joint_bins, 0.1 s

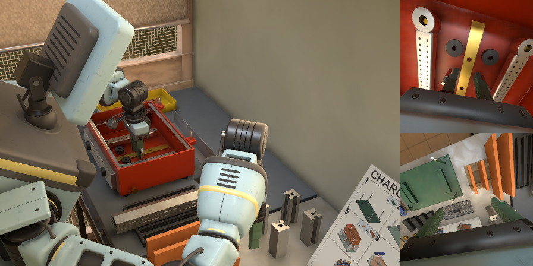R joints 129 56 -70 104 -78 115 -129, 477 -318 242, 0 0 -100, 0 100 0, 110. L joints 112 70 -85 124 85 -88 59, 423 321 38, 0 0 -100, -9 100 0, 36. Torso joints 346. Base. Camera 107 -1007 943, 32 79 -53, 93 -37 0

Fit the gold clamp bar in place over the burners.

128 128 128 128 128 128 128 255 128 128 128 128 128 128 128 0 128 128 128 128
